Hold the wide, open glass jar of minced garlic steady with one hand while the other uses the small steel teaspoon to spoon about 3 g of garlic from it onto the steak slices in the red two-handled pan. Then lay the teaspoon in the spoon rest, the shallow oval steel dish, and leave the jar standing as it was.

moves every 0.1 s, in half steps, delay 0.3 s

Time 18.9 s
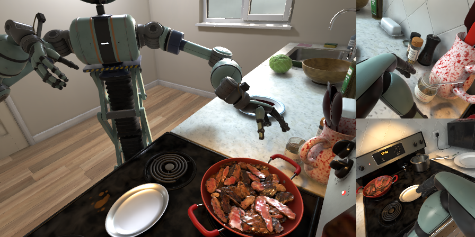C531 R408551414572568511510505401096t515488623i521606624m504606625r487607622e308571443 L579606394534566433413495450096t515512623i523394624m506394625r490459566e546568498

L526492515496492491500e491504476
L519492511497494493500e489506475
L511496509498496496500e489508472
L505498508
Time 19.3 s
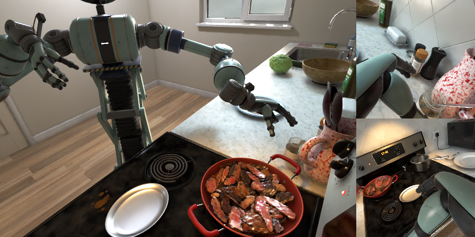C531 R408551414572568511510505401096t515488623i521606624m504606625r487607622e308571443 L585605397542562434416499445096t515512623i523394624m506394625r490459566e547565499

hold
hold
hold
hold
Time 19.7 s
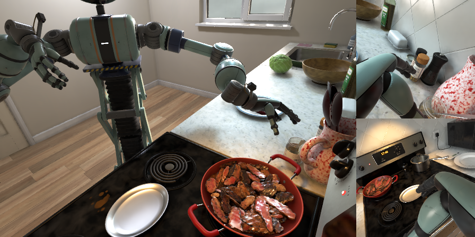C531 R408551414572568511510505401096t515488623i521606624m504606625r487607622e308571443 L587604398545561434417500444096t515512623i523394624m506394625r490459566e547564499

L500498504
L499496506
hold
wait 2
R502498504504500498500 L502504501
